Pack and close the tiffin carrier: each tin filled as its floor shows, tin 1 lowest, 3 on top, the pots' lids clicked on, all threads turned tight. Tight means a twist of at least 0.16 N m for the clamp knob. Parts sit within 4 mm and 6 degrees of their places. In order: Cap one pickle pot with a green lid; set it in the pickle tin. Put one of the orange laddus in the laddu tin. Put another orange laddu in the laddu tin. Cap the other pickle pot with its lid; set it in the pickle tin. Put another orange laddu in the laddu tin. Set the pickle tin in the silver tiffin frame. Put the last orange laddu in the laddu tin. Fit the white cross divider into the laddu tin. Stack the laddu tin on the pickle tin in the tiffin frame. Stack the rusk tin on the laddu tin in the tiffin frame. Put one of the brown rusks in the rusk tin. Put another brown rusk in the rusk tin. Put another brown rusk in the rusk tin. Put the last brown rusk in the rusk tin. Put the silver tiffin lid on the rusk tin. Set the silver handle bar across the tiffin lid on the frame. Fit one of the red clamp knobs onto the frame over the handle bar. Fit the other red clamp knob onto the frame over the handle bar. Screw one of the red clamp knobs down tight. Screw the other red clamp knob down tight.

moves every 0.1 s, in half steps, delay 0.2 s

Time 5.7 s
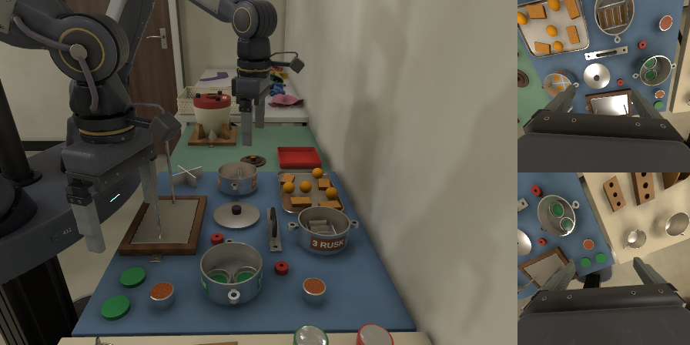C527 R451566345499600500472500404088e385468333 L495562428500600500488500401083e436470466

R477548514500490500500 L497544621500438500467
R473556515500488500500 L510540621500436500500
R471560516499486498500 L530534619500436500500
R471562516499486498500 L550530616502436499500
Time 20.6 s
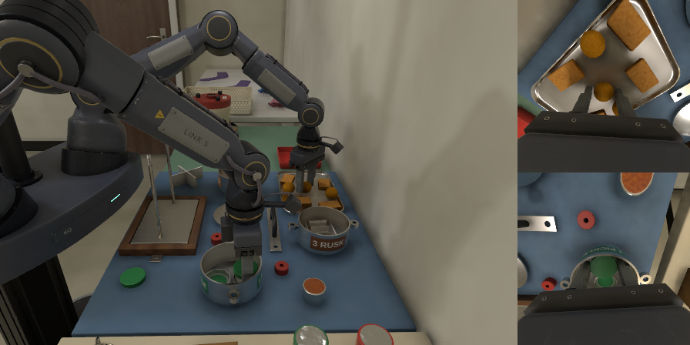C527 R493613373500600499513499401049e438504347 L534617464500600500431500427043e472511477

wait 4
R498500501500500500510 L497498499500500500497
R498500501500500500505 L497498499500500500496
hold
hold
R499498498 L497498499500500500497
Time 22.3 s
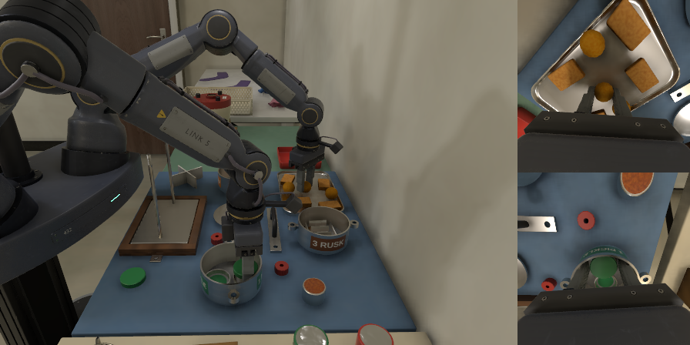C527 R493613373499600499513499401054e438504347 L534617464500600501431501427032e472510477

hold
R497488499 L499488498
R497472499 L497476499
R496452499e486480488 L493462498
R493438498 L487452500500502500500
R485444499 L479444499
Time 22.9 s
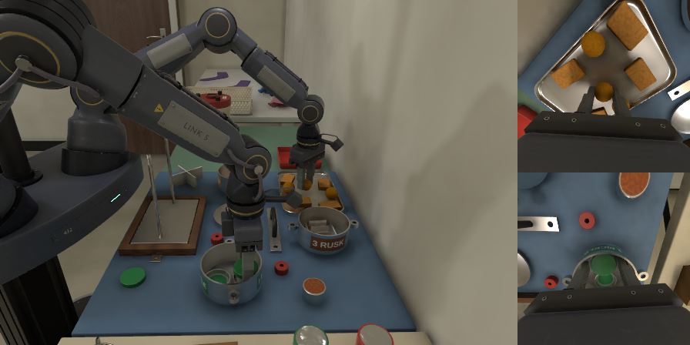C527 R493608373500600499513499401054e436501346 L533613464500600501431501427032e470508477

R469460502502500499500 L466442500
R446484501501500497500 L450446501498502501500
R423502502 L434452503498504501500
R400516503501498497500 L417464504500506500500
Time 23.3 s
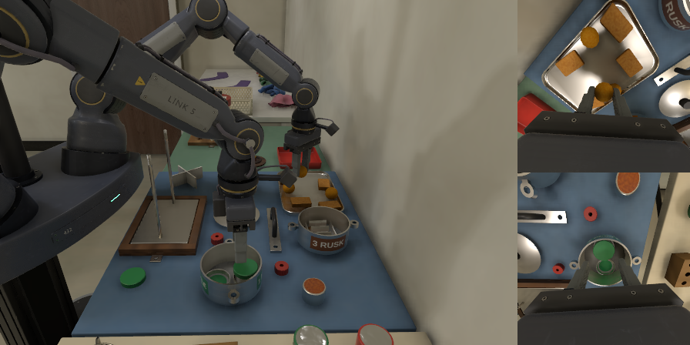C527 R484600373501600499513499401054e430493344 L525600465500600500430500429032e464497479

R385520501501498497500 L407476505501506502500
R375522503501498497500 L404490504501504502500
R375522503501498497500 L409502504500504500500
R381524503501498497500 L417510504500504500500
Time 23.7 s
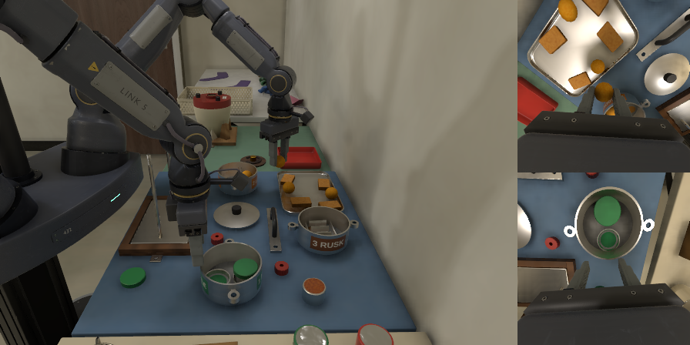C527 R464603374503600500514500401054e422484344 L508596465500600500428500431032e452485482

R392520503501498497500 L427512502501504502500
R411516504 L442512502
R431512501501500497500 L454512502498502501500
R456508500 L469508502
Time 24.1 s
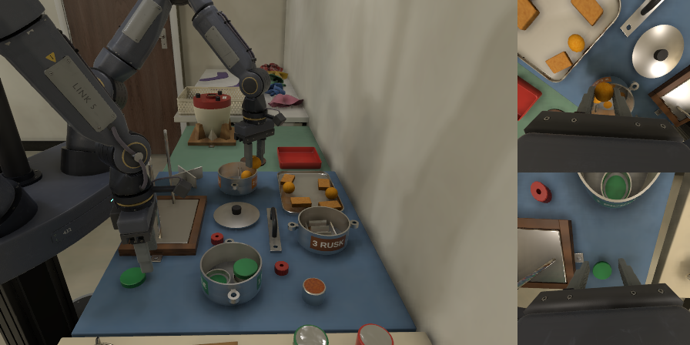C527 R441608374505600501515500401054e416478350 L493599466500600500426500433032e445480484

R470504499 L477506501500502500500
R485502500 L487502498
hold
hold
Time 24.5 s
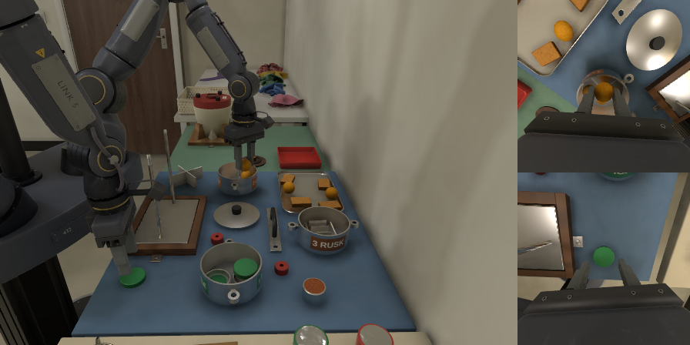C527 R435609374506600501515501401054e415476355 L488600466500600500425500434032e444479484

hold
R497500499500500500503 L500506500
L500514500
R499508498500498500500 L500528500
R501518497 L498540501
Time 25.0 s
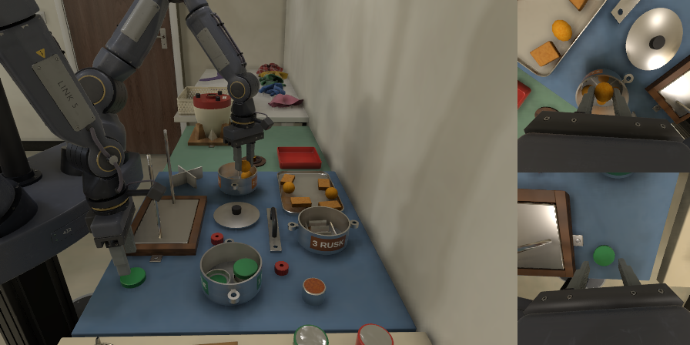C527 R434609374506600501515501401056e415476355 L488602466500600500425500434032e445480484

R502530499498498501500 L498544501
R500538500 L498540501
R500536500 L498532501
R499530498 L497524499
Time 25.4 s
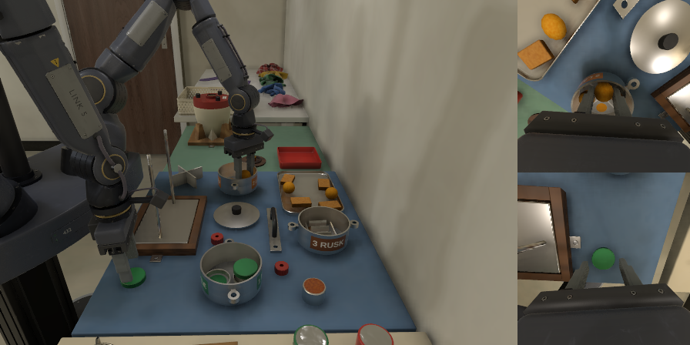C527 R435615374505600501517500401057e420480361 L488611466500600500425499434032e451485483

R499520498 L499516498
R498512501 L499508498
R498504501
hold
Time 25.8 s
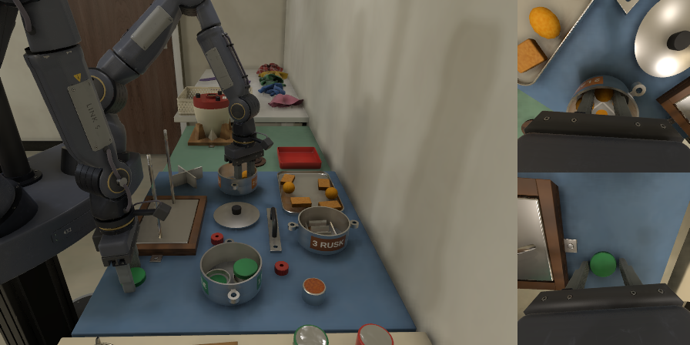C527 R435620374505600501517500401057e424484367 L489615466500600500425500434032e454488482

L497498499
R497500499
R497500499500500500460 L497498499502500499508
R497500499500500500460
R497500499500500500460
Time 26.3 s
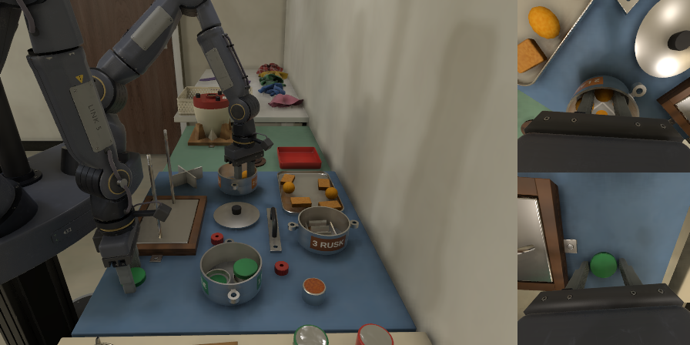C527 R435620374505600500517500401056e424484368 L488615466500600500425500434034e454488482

R497500499500500500460
R497500499500500500490
R499500498500500500490
R497500499500500500490
hold
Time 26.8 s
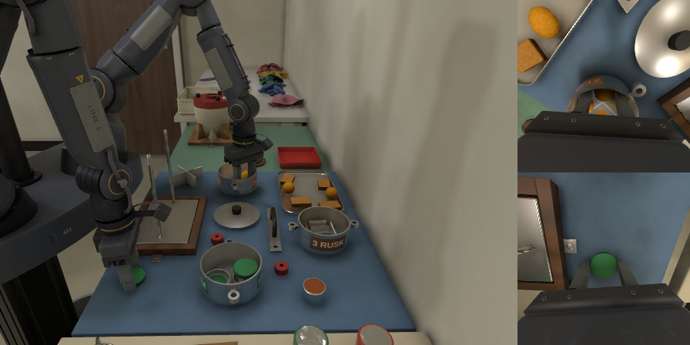C527 R435620374505600501517500401048e424484367 L488615466500600500425500434040e455487482

hold
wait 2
R499486498 L497490499
R500470500 L497480499
R510452499 L499470498
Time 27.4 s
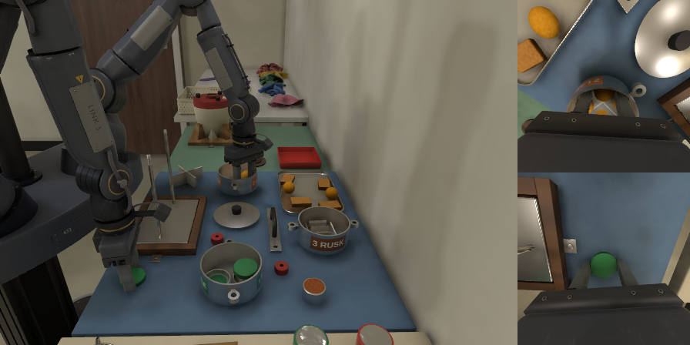C527 R435620374505600500517500401048e424483366 L488615466500600500425500434040e454487482

R524442496e462474407 L500462500
R554444491 L500456500500498500500
R582454488 L503454497
R608460488 L511462496500498500500
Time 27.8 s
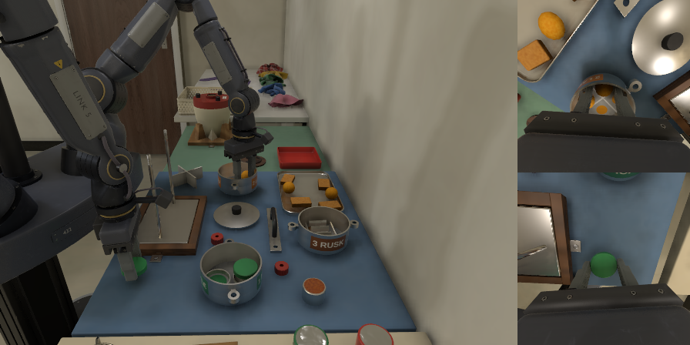C527 R439610374505600500517500401048e417478349 L489608466500600500425500434040e449483483

R623464485 L520472498500496500500e492498509
R634472484 L532486496500494500500
R634482484 L544498494500492500500
R636492484 L554506491498490501500
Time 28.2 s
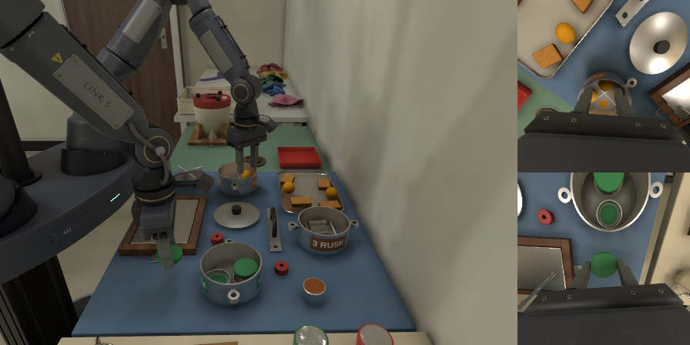C527 R463602371504600501517500401048e421484340 L492601466500600500427500432040e447482484

R640498484499502498500 L563508492500488500500
R640504484 L569512492500486500500
R638508485 L570514490499486498500
R623512485 L558512492499488498500
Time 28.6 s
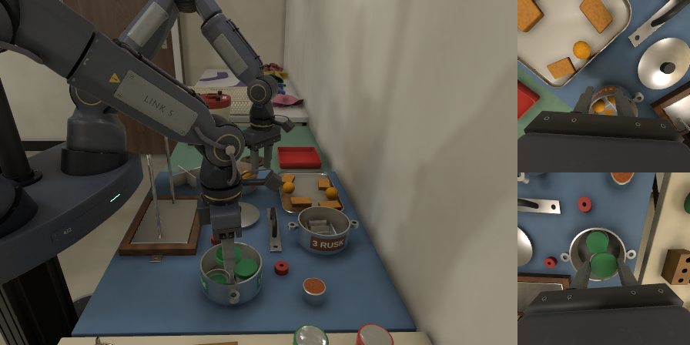C527 R496600368504600501516500401048e433498342 L507603464499600500434499425040e455488482

R609514486 L546508493500490500500
R593512489 L536506495500492500500
R581512491 L532506496499494498500
R559508494 L524504496499496498500
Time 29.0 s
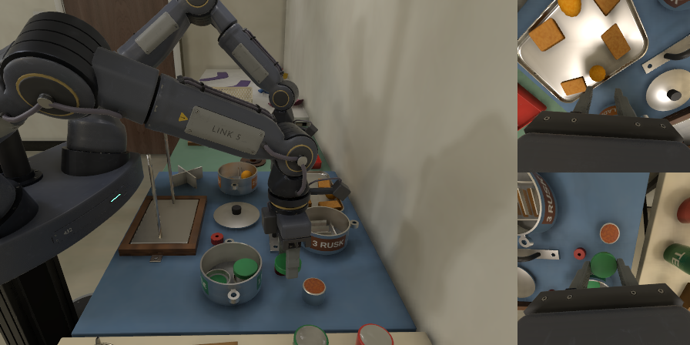C527 R520604365504600501516500401048e445519349 L518606463499600500440499420040e462495479

R536504495 L518502496500496500500
R516500497 L510500497
hold
R497498499
